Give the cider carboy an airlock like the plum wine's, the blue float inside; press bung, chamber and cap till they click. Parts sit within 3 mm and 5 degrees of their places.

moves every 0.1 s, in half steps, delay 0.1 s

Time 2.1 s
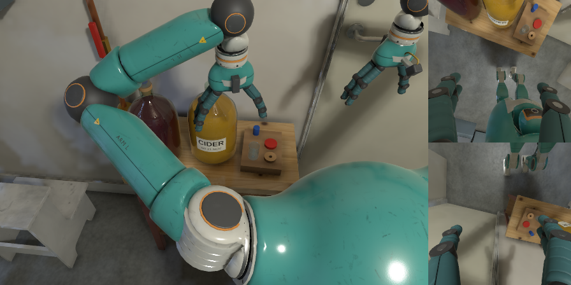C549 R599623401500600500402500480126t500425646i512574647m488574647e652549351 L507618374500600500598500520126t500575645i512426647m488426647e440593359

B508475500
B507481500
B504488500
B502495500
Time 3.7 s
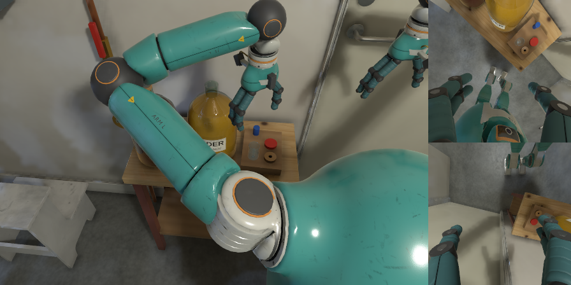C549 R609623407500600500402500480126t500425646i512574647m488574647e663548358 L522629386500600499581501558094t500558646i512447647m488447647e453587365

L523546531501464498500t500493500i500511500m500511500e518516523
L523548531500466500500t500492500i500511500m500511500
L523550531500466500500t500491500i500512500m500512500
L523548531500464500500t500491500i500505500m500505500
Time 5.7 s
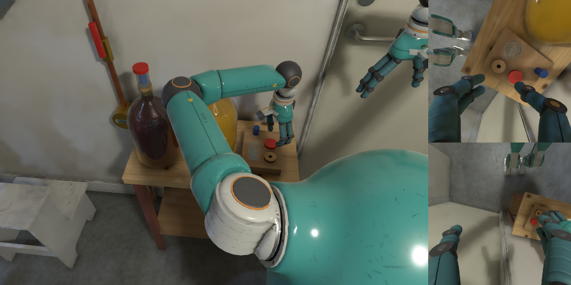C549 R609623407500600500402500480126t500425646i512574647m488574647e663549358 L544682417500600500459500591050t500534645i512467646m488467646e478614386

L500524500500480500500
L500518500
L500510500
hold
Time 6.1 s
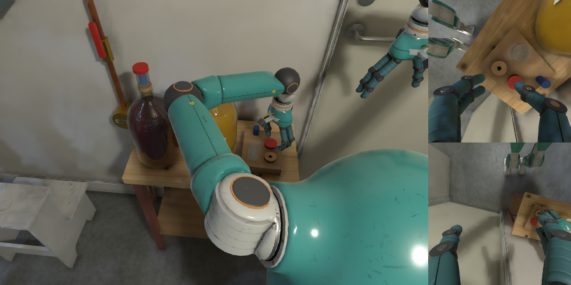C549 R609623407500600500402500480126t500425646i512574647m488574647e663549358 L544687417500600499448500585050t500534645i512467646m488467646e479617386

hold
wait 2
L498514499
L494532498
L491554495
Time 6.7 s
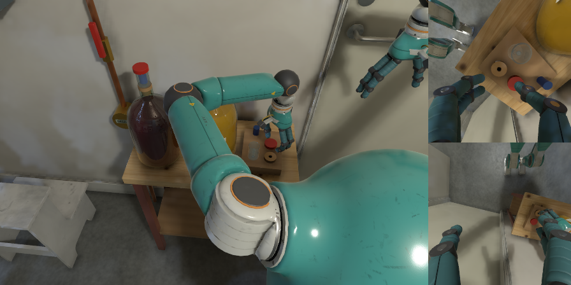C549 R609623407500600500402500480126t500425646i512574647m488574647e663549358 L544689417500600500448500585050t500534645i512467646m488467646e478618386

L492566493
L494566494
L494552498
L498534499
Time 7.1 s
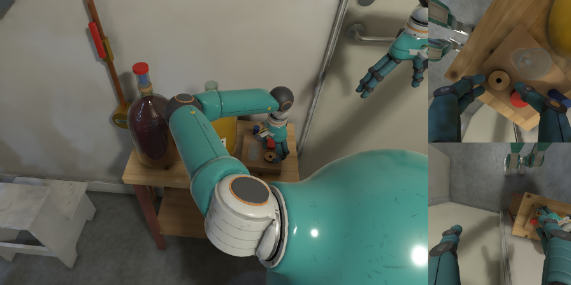C549 R609623407500600500402500480126t500425646i512574647m488574647e663549358 L542702416500600499448500585050t500534645i512467646m488467646e478625385

L500520500
hold
L500502500
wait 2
L500504500
L500506500i500500501m500500501
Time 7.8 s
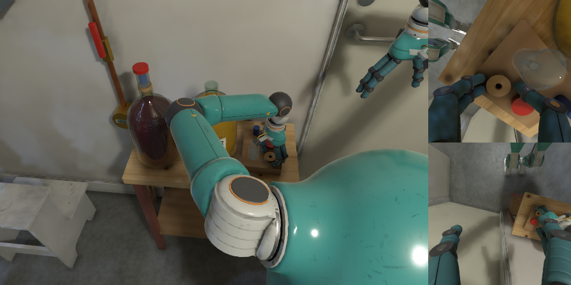C549 R609623407500600500402500480126t500425646i512574647m488574647e663549358 L542706416500600499448500586050t500534645i512467646m488467646e479628384

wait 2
L498502499
L498498499502498501500t500496500i500504500m500504500
Lt500495500i500505500m500505500
Li500506500m500506500
Lt500495500i500505500m500505500
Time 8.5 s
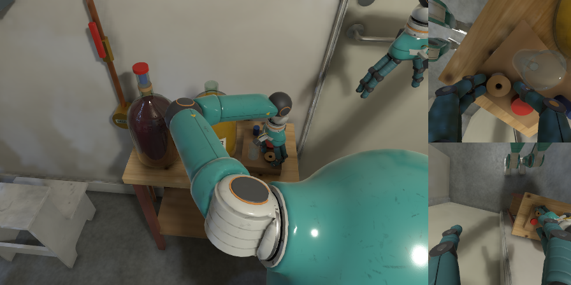C549 R609623407500600500402500480126t500425646i512574647m488574647e663549358 L542706416500600500447500585045t500532645i512470647m488470647e478628384

Lt500495500i500505500m500505500
Lt500495500i500505500m500501500
Lt500501500i500505500
Lt500498499i500502499m500503499
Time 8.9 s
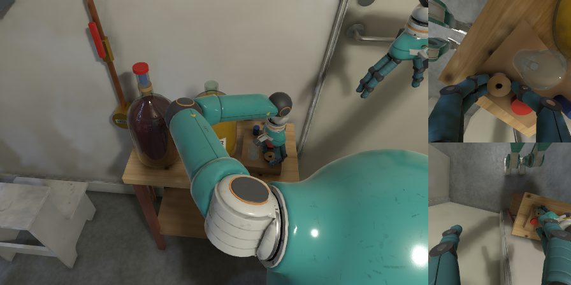C549 R609623407500600500402500480126t500425646i512574647m488574647e663549358 L542706416500600500448500585036t500527646i512475647m488473647e478628384

Lt500494498i500504498m500507498
Lt500490498i500505498m500508498
Lt500492498i500504499m500506499
Lt500492498i500505499m500506499
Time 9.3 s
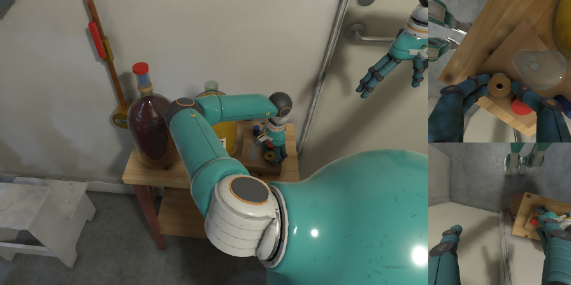C549 R609623407500600500402500480126t500425646i512574647m488574647e663549358 L542706416500600500448500585034t500527645i512476646m488474646e478628384

hold
Lt500492498m500507498
hold
L500498500i500506499m500508498
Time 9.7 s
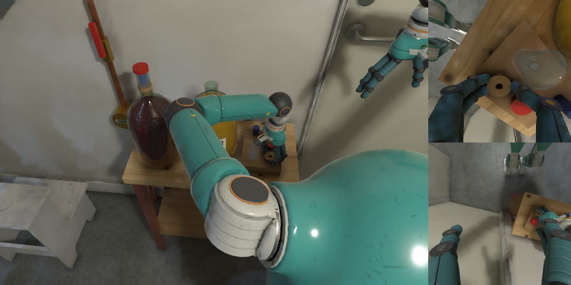C549 R609623407500600500402500480126t500425646i512574647m488574647e663549358 L542706416500600500448500585034t500526645i512476646m488474647e478628384

L500488500t500491498
L500476500
L500454500i500506498e495468503
L499432502e492456504
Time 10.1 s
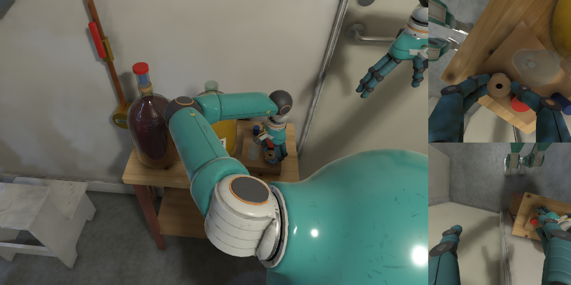C549 R609623407500600500402500480126t500425646i512574647m488574647e663549358 L542703416500600500448500585034t500526645i512476647m488474647e478626384

L497414508500498500500t500490497i500507498e492450504
L492404510498496499500m500508498e491448501
L478400516498496499500e481444494
L463406517500496500500m500509498
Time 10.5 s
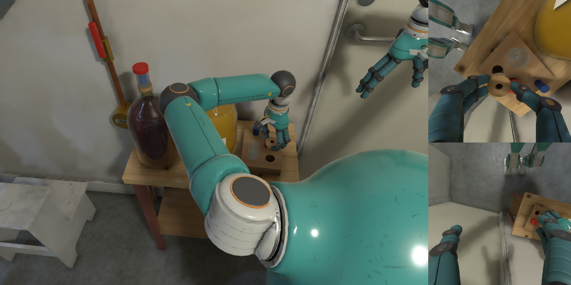C549 R609623407500600500402500480126t500425646i512574647m488574647e663549358 L541685417500600500446500584034t500526645i512476646m488474647e476616385

L454408518500494500500
L449410519t500489497
L447412518499496502500
L447410518499494502500
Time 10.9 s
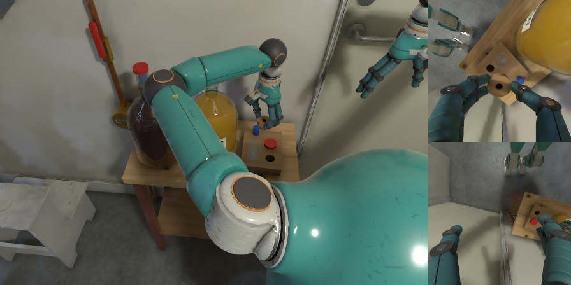C549 R609623407500600500402500480126t500425646i512574647m488574647e663549358 L532664421500600500443500582034t500526645i512476646m488474647e469605381

L447412518500494500500
L445416520500496500500
L438420521500496500500
L433424524500494500500
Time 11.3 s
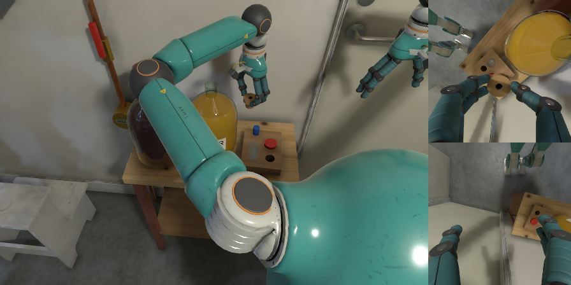C549 R609623407500600500402500480126t500425646i512574647m488574647e663549358 L520645426500600500440500580033t500526645i512476646m488474647e465595377

L426434526500494500500
L420446530499496502500
L422466531499496502500
L429486529500494500500
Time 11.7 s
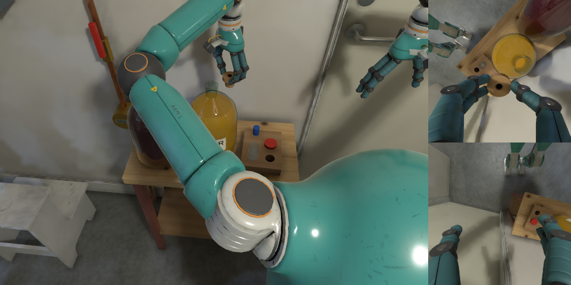C549 R609623407500600500402500480126t500425646i512574647m488574647e663549358 L504630432500600500437500578033t500526645i512476646m488474647e462589373

L448500523500494500500
L468506515499496502500
L485504506
hold
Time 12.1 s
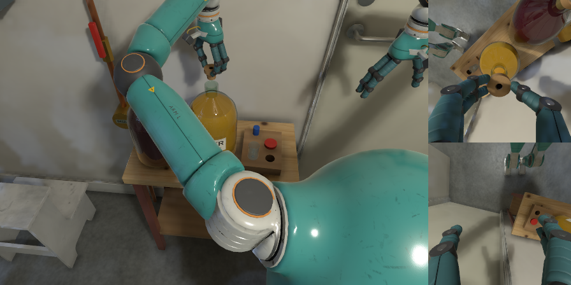C549 R609623407500600500402500480126t500425646i512574647m488574647e663549358 L492628437500600500434501575033t500526645i512476646m488474647e461589373

L500500500
hold
hold
L505506497t500480493i500514496m500516496
L506512496t500468485i500524491m500526491
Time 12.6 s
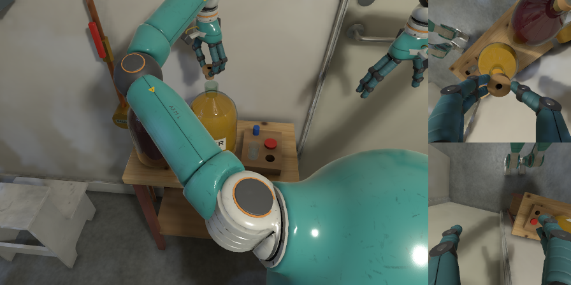C549 R609623407500600500402500480126t500425646i512574647m488574647e663549358 L491628437500600500434500575033t500526645i512476646m488474647e461589373

L503516497t500464481i500528488m500530488
L501518498501498498500i500529488
L500516500t500465482m500531488
L500512500
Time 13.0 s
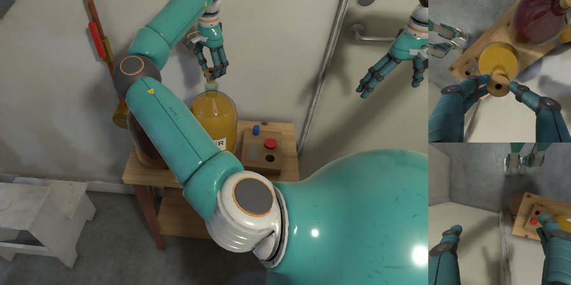C549 R609623407500600500402500480126t500425646i512574647m488574647e663549358 L492632436500600500434500575031t500524644i512477646m488475647e459591372

L500512500
L500514500
L500518500
L500522500
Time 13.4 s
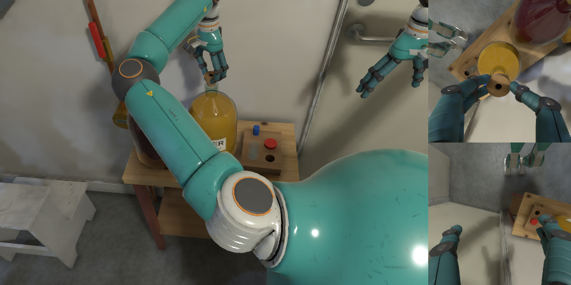C549 R609623407500600500402500480126t500425646i512574647m488574647e663549358 L492635436500600500434500575031t500524644i512477646m488475647e459592372

L500524500
L500524500
L500522500
L500522500
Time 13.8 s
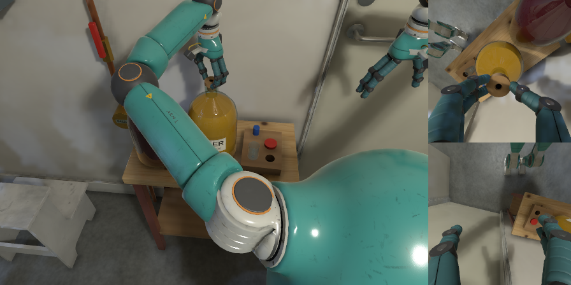C549 R609623407500600500402500480126t500425646i512574647m488574647e663549358 L492640436500600500433500575031t500524644i512477646m488475646e458595372

L500528500
L499532502
hold
hold
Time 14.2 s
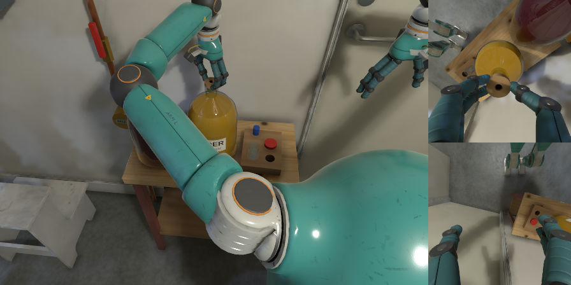C549 R609623406500600500402500480126t500425646i512574647m488574647e663548358 L492640436501600501433500575031t500524644i512477646m488475646e457595372

L499518502
L499508502
L499506502
hold
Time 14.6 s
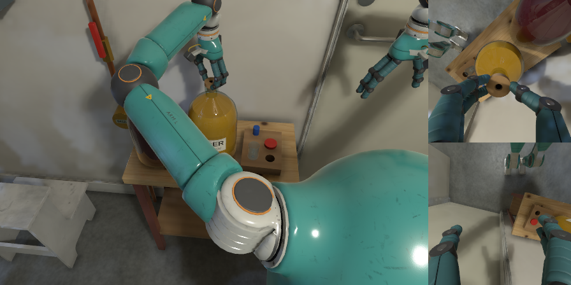C549 R609623407500600500402500480126t500425646i512574647m488574647e663549358 L492640436501600500433501575031t500524644i512477646m488475646e458595372

hold
hold
L500500500
L500494500
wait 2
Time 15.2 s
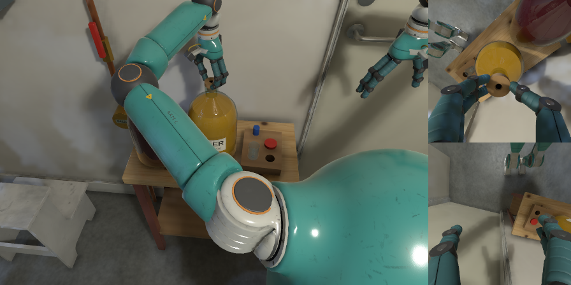C549 R609623407500600500402500480126t500425646i512574647m488574647e663549358 L492640436501600499433501575031t500524644i512477646m488475647e458595372

hold
Lt500481493i500515495m500516495
Lt500499500i500501500m500501500
Lt500501500i500499500m500499500
Lt500502500i500498500m500498500
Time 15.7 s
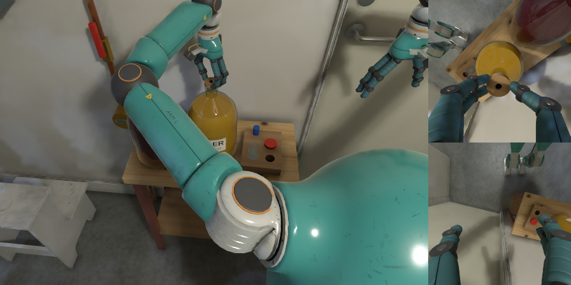C549 R609623407500600500402500480126t500425646i512574647m488574647e663549358 L492640436501600500433501575034t500525645i512475647m488473647e458595372

Lt500503500i500497500m500497500
Lt500505500i500494500m500495500
Lt500506500i500494499
Li500496500m500498500
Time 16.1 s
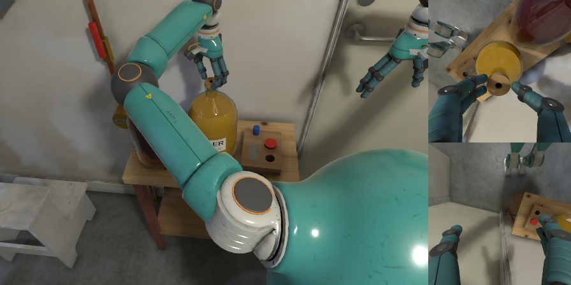C549 R609623407500600500402500480126t500425646i512574647m488574647e663549358 L492639436500600500434500575042t500530645i512471647m488469647e458594372

Lt500502501
hold
L500492500
L500478500
L512466496
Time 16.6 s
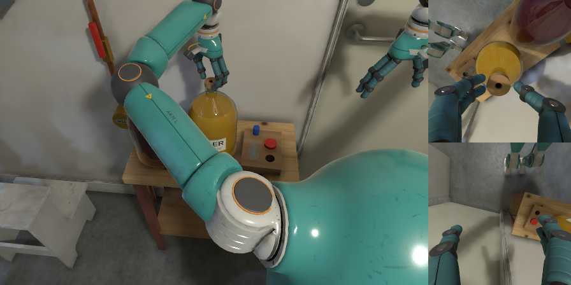C549 R609623407500600500402500480126t500425646i512574647m488574647e663549358 L492639436500600500434500575047t500533646i512468647m488468647e458594372

L534460486t500501500e512472502
L558474477
L580502470
L582536468t500499500i500501500m500501500
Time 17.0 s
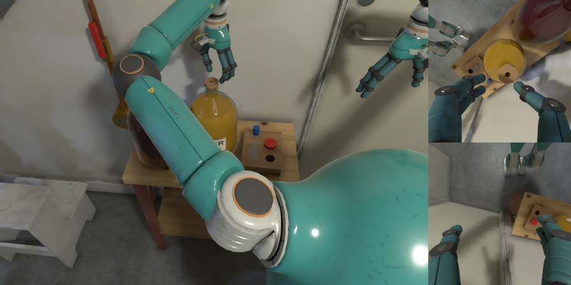C549 R609623407500600500402500480126t500425646i512574647m488574647e663548358 L499631433500600500433500575048t500533646i512468647m488468647e460590372

L573558472
L559578474500500500500
L546588475
L539592477
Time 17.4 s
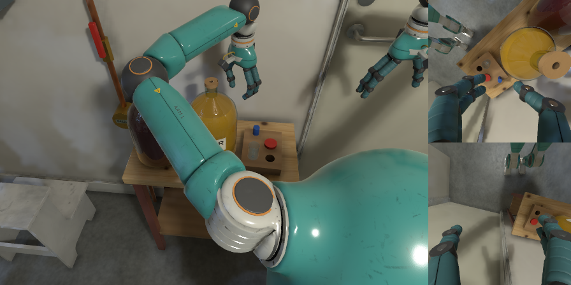C549 R609623407500600500402500480126t500425646i512574647m488574647e663548358 L516643427500600500434500575047t500532646i512469647m488469647e463594376

L535596478
L530596479
L530598480
L525592483
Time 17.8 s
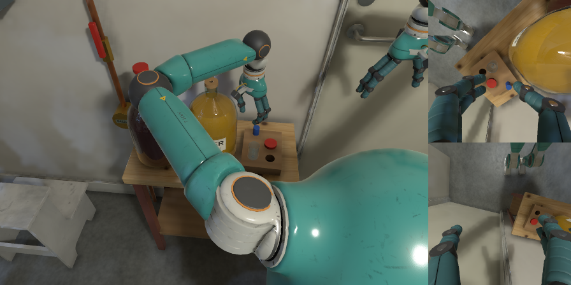C549 R609623407500600500402500480126t500425646i512574647m488574647e663548358 L524664421500600500434500575046t500532646i512469647m488469647e464605378

L517582487
L509566492e507528504
L503544499
L500526500
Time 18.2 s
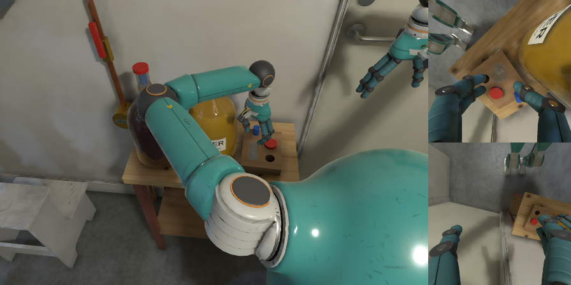C549 R609623407500600500402500480126t500425646i512574647m488574647e663548358 L528682418500600500434500575046t500532646i512469647m488469647e465614379

hold
hold
hold
hold
hold
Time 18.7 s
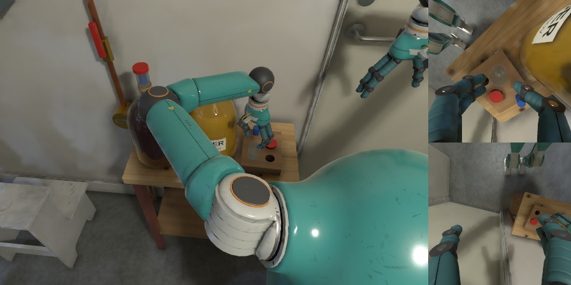C549 R609623407500600500402500480126t500425646i512574647m488574647e663549358 L528686418500600500434500575046t500532646i512469647m488469647e466615379

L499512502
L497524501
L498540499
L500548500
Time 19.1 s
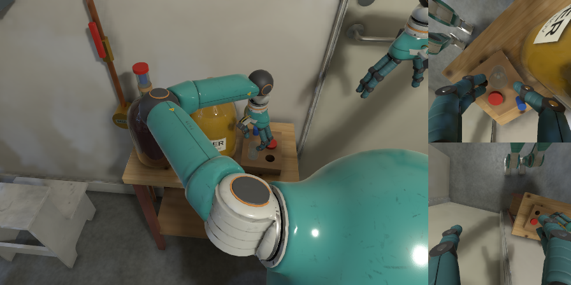C549 R609623407500600500402500480126t500425646i512574647m488574647e663549358 L527689418500600500434500575046t500532646i512469647m488469647e466616379

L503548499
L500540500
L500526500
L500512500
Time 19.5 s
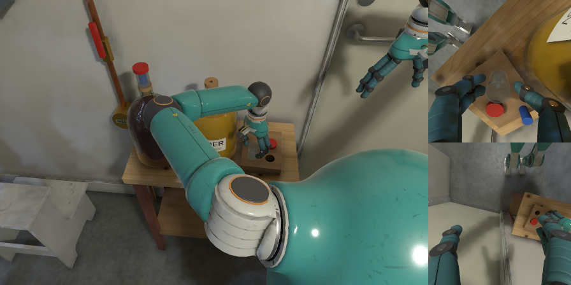C549 R609623407500600500402500480126t500425646i512574647m488574647e663549358 L527699418500600500434500575046t500532646i512469647m488469647e467622379

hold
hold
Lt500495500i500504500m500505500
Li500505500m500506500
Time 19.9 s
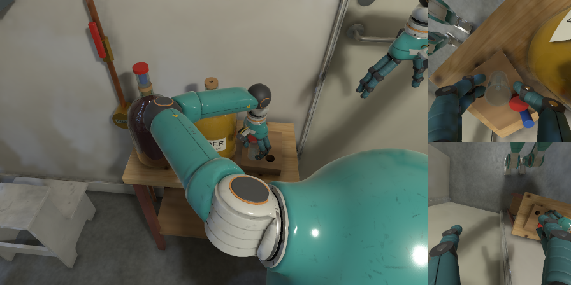C549 R609623407500600500402500480126t500425646i512574647m488574647e663548358 L527700418500600500434500575046t500532646i512469647m488469647e467623379

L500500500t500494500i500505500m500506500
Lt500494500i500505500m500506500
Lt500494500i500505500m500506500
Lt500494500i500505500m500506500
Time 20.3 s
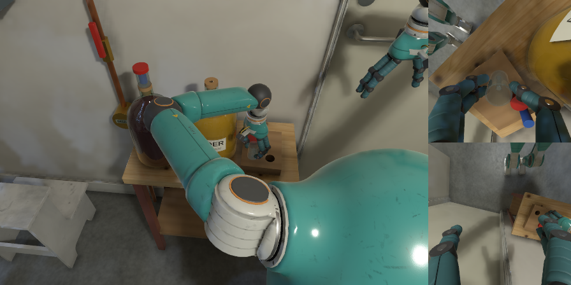C549 R609623407500600500402500480126t500425646i512574647m488574647e663549358 L527700418500600500434500575033t500525646i512475647m488475647e467623379

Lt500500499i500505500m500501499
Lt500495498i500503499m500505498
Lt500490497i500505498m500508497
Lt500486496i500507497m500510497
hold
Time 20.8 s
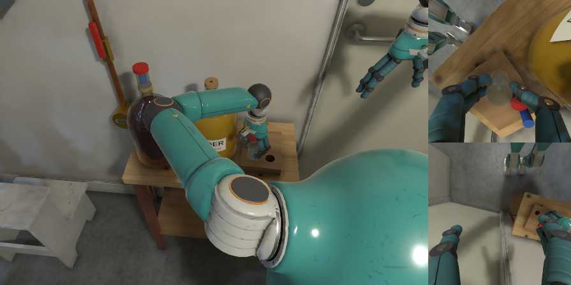C549 R609623407500600500402500480126t500425646i512574647m488574647e663549358 L527700418500600500434500575031t500525646i512477647m488477647e467623379

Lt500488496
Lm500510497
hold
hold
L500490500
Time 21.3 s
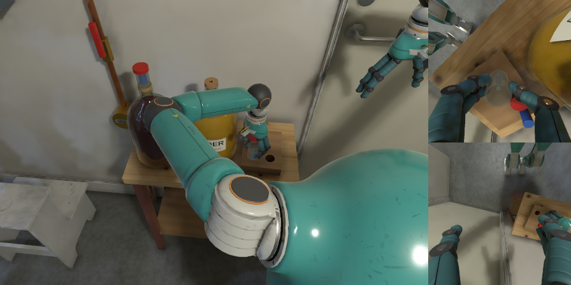C549 R609623407500600500402500480126t500425646i512574647m488574647e663549358 L527700418500600500434500575030t500523645i512477646m488476647e467623379

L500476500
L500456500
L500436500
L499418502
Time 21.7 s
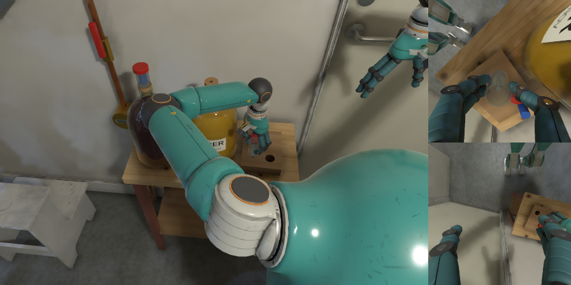C549 R609623407500600500402500480126t500425646i512574647m488574647e663549358 L527693418500600500434500575030t500523645i512477646m488476647e466620379

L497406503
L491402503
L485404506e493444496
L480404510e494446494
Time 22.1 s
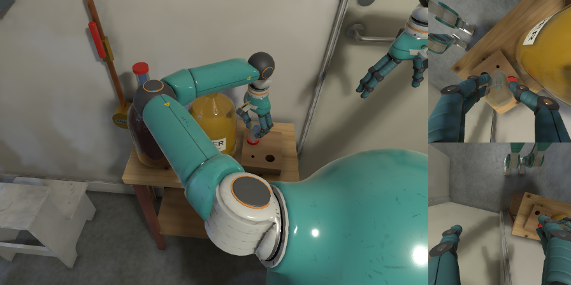C549 R609623407500600500402500480126t500425646i512574647m488574647e663549358 L526672419500600500434500575030t500523645i512477646m488476647e464610379

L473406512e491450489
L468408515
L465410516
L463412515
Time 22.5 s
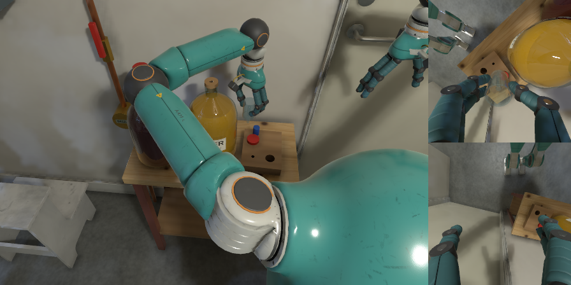C549 R609623407500600500402500480126t500425646i512574647m488574647e663549358 L520651422500600500434500575030t500523645i512477646m488476647e462599376

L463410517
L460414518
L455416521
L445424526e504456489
